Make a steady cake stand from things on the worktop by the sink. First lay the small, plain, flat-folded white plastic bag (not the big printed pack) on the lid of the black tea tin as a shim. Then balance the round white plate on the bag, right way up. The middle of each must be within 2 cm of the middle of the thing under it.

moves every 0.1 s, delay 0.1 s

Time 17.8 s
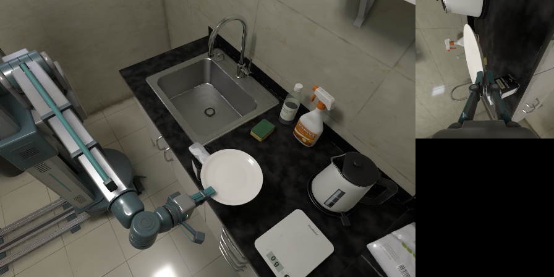C555 R498682327570541559469591474004e441658312

R462502543
R465505539
R469507535
R475508527
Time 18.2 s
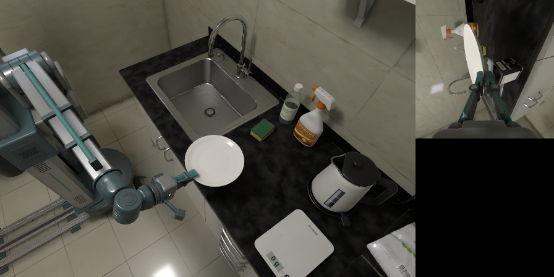C555 R485683342570540559469591474004e428659327

R482508521
R488506513501500499500
R493504508
R496502504
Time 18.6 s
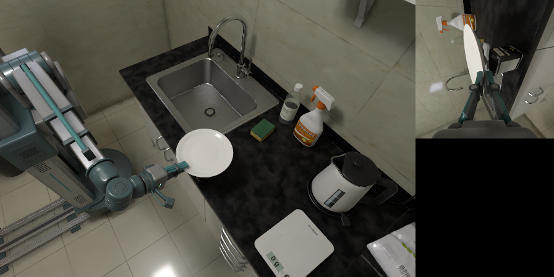C555 R477686350570540559469591474004e421662335

hold
hold
hold
R500501500501500498500
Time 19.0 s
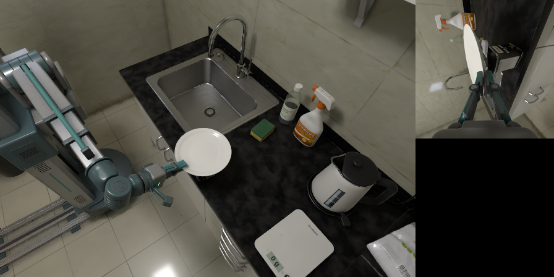C555 R476687351570540559469592474004e420662336

R500503500
R500505499
R499507499
R499507499
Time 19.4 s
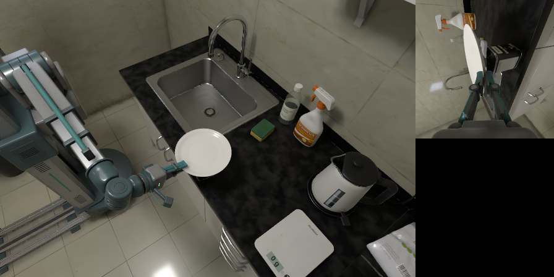C555 R476688351571539559470592475004e419664336

R499506500
R500504500
R500503500
hold
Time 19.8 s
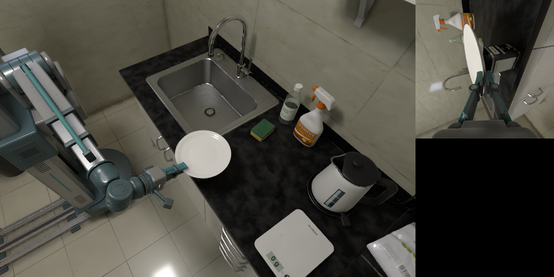C555 R476690351571539559470592475004e419666336

hold
hold
R500500500500500500518
hold
hold
